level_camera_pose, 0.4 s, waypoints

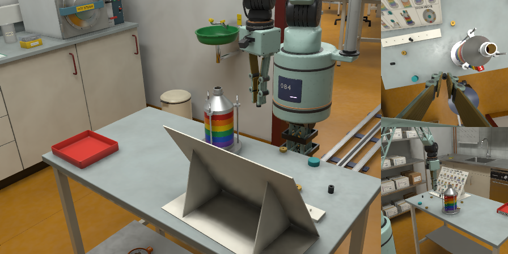R 203 537 1314, 0 100 -2, -50 1 87, 16. Base. Camera 756, -3 44 90, 100 6 0
R551634579500600498450501587016 B500500500

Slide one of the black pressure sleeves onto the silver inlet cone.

R536623587500600500492500600009
